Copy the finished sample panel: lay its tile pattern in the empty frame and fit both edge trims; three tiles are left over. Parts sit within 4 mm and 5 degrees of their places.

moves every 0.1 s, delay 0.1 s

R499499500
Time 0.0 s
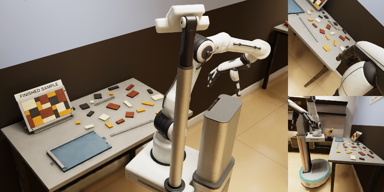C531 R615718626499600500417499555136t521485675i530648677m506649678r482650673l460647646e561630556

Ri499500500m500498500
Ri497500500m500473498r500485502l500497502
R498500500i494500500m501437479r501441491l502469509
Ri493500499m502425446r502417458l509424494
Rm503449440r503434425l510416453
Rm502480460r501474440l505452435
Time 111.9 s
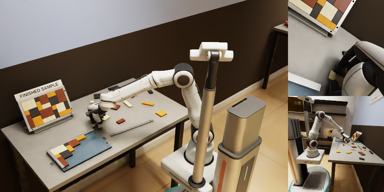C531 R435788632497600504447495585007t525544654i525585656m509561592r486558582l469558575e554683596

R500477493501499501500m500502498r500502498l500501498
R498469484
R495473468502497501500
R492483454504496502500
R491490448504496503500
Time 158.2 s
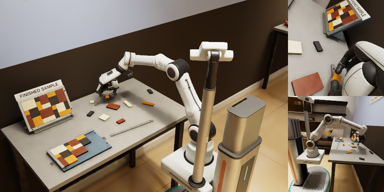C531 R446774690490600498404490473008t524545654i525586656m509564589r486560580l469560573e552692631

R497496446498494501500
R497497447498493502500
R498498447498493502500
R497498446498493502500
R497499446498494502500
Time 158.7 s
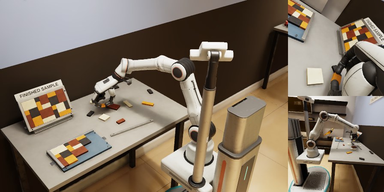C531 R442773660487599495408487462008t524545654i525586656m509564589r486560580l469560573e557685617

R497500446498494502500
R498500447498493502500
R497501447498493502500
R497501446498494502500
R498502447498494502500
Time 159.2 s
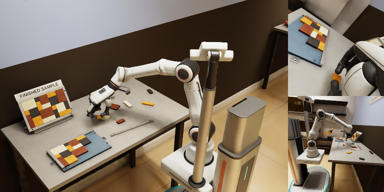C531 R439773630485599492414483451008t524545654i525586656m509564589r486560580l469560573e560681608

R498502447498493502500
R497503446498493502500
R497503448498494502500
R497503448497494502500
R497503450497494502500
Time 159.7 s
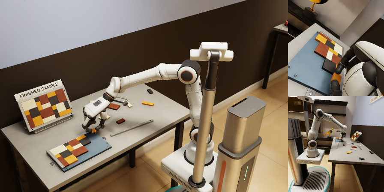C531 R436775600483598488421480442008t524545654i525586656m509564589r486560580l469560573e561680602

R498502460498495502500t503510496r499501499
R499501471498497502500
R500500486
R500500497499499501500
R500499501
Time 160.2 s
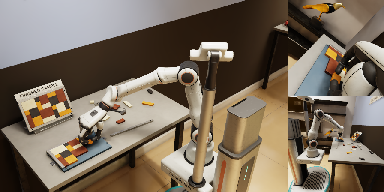C531 R434777580482597485426477436008t526545655i525586656m509564589r485561579l469560573e560680598

hold
hold
R498504499
R496509498
R497510498
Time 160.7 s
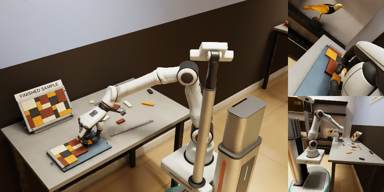C531 R433777580482597484427476436008t526545655i525586656m509564589r485561579l469560573e559681599

R499508500
R499506501
R498503501
R496501501
R496500501t500508497i501493497
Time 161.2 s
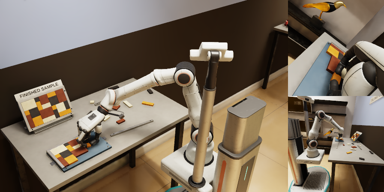C531 R431782580482597484427476436008t526545655i525586656m509564589r485561579l469560573e556682599

R497499500t500503499i500498499
R498498500t500499500i500501500
R499497501t500498500
Rt500498500i500502500
R501498500t500498500i500503500
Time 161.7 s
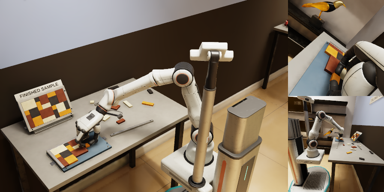C531 R429782580482597484427476436010t526543655i525586656m509564589r485561579l469560573e554683599

Ri499504500m500499504r500499502l500499502
Rt499499500m500499508r501495505l501497507
R501499500m500499508r500497508l501498505
R501498500i500501500m500500509r500499505l502497505
R502492501m500499508r500500503l501498504
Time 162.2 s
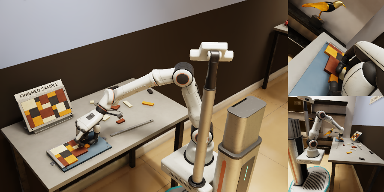C531 R429782580482597484427476436014t525541655i525591656m509563596r486557585l469557578e554683599

R503484504t499498500i500503500m500498505r500500503l501498504
R505477515500498500500t499493500i499508500m500500503r500500503
R507476528501497499500t497488506i497512506r500500503l500500502
R510483541502495498500t495489510i497512511r500500503l500501502
R511491549502494497500m500500501r500500503
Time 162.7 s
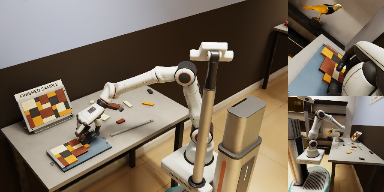C531 R431774587482597485428476434025t524534657i523600658m509562605r486557591l470555583e558681600

R512495552502494497500t499497505
R512496551502493497500t500498502
R512497552502493497500t501499500
R512499552502494496500t501499500
R512499552503494496500
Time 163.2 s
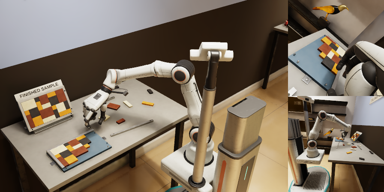C531 R438770614487598486436481425037t521526666i521607667m509562605r486557593l470556585e554684609

R512499552503493497500
R513501552503493497500
R513503552503494497500
R512505551503494497500
R512506551503494498500
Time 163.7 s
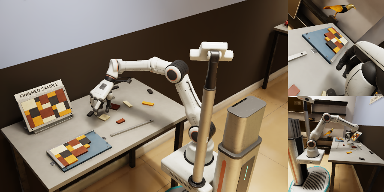C531 R446771642492599489445487417037t521526666i521607667m509562605r486557593l470556585e548690621

R512508551503493498500
R513509550503493497500
R512511550503494497500
R511511548503494498500
R510509539503495498500
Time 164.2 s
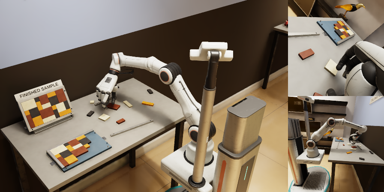C531 R453775670496600493455492411037t521526666i521607667m509562605r486557593l470556585e541701636

R507507527502497499500
R504504513
R502501504
hold
hold
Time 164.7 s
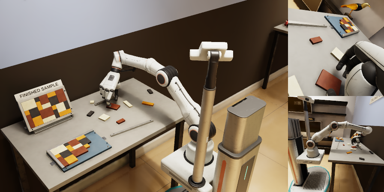C531 R457779683497600495460494409037t521526666i521607667m509562606r486557593l470556585e539708643

R503505499
R505511499
R505512499
R503510500t501503495i501497495
R501510500t501505491i501495491
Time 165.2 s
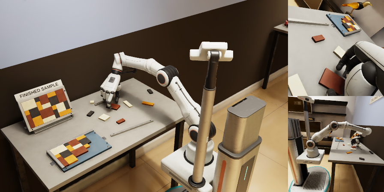C531 R458782682498600496460495409037t521526666i521607667m509562606r486557593l470556585e539708643

R501510500t501504491i501496491
R501508499t501504494i501496495
R501505499t501503497i501496498
R501503500t501503499i501496499
Rt500500503i500499500m500500499
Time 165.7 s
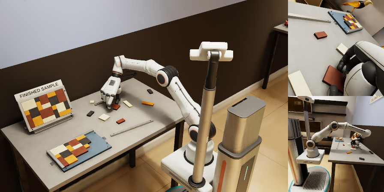C531 R458787682498600495460495409027t523532655i523600657m509562606r486557593l470556585e539708643

Rt500505503i501496499m500500496r500501497l501500497
Rt500509500i501492497m500499495r500500496l501501496
Rt500510498i501491497m500500495r500500496
R501501499t501511495i501490497m500500495r500500496l501501496
Rm500500496r500500496
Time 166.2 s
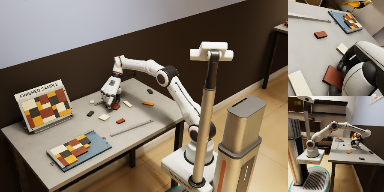C531 R458787682498600496460495409026t523533657i523599656m509561600r486557590l470556581e539708643

Rm500500496r500501496l500501497
Rt501510496m500500496r500501496l500501497
Rm500500496r499501496l500501497
R501500500m500500496r499501496l500501497
R501496500
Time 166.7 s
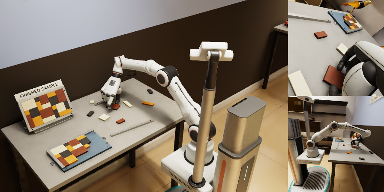C531 R458788682498600495460495409026t523533655i523599656m509562593r486558583l470558575e539708643

R501491499m500502498r500502498l500501498
R500480496
R499471490500501500500
R496473474499504500500m500501499r499502499
R493481459498506500500
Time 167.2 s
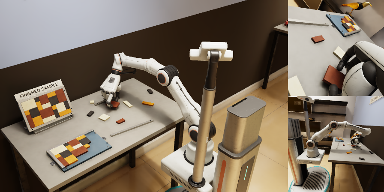C531 R457780681498600495459495409026t523534655i523600657m509564590r486560580l469559573e540706642

R492487453498507501500
R492490453498507502500
R492492452498508502500
R492494451497508502500
R492496451497507503500
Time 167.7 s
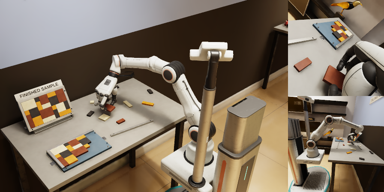C531 R451773656496600493447492415027t523534655i523600657m509564589r485561580l469560573e546693626

R491498451497507503500
R492500452498508502500
R492501451498508503500
R492502451498508503500
R492504452497508503500
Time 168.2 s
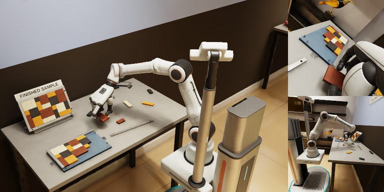C531 R445773629492599490436487424027t523534655i523600657m509564589r485561580l469560573e553685613

R492505452497507503500
R492505455498507504500
R494504464499506503500
R497502476499504502500
R499500488
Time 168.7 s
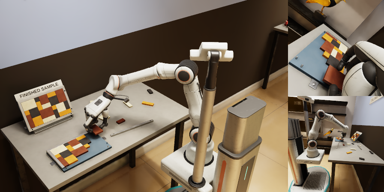C531 R439777604488599488427483434027t523534655i523600657m509564589r485561580l469560573e559681604

hold
hold
R501499500499500501500
R501499500
hold
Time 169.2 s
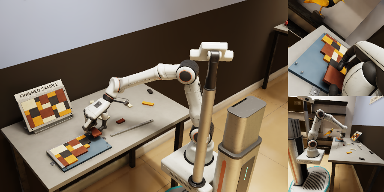C531 R438777601486598487426481436027t523534655i523600657m509564589r485561580l469560573e560681603

hold
hold
R498504497
R495509495
R496511496
R498508498
